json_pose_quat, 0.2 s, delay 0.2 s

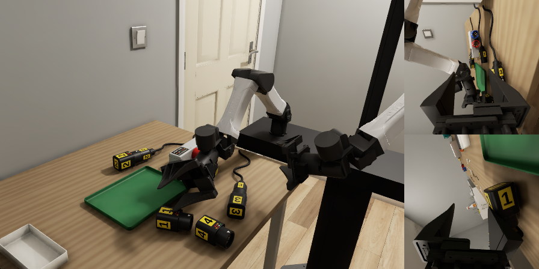R 714 -317 890, 96 23 -17, -25 39 -88, 75. L 411 -143 953, -7 -96 -28, 1 28 -96, 75. Camera 1228 148 1385, -74 -53 -41, -59 80 4
{"right": {"position": [0.714, -0.317, 0.890], "rotation": [0.581, -0.478, 0.598, -0.275], "gripper": 0.075}, "left": {"position": [0.411, -0.143, 0.953], "rotation": [0.027, -0.025, -0.800, 0.599], "gripper": 0.075}}

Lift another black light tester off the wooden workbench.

{"right": {"position": [0.654, -0.326, 0.890], "rotation": [0.580, -0.482, 0.597, -0.274], "gripper": 0.074}, "left": {"rotation": [0.027, -0.024, -0.800, 0.599], "gripper": 0.074}}
